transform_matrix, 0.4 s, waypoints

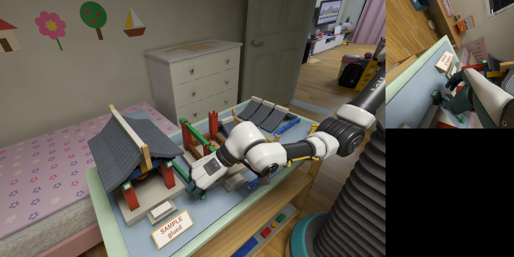R 651 -295 67, 8 -44 -89, 98 17 0, 28, tips 15 25 125, 24 68 125, 7 69 125, -10 40 66, -21 40 59. Base. Camera 807 63 545, -32 -77 -55, -91 42 -7
matrix: -0.157 0.985 0.075 0.651 0.881 0.174 -0.441 -0.295 -0.447 -0.003 -0.894 0.067; gripper: 0.028; thumb: 0.015 0.025 0.125; index: 0.024 0.068 0.125; middle: 0.007 0.069 0.125; ring: -0.010 0.040 0.066; little: -0.021 0.040 0.059
base: 0.000 0.000 0.000

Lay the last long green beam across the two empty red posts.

matrix: -0.154 0.985 0.080 0.651 0.879 0.174 -0.445 -0.295 -0.452 0.002 -0.892 0.032
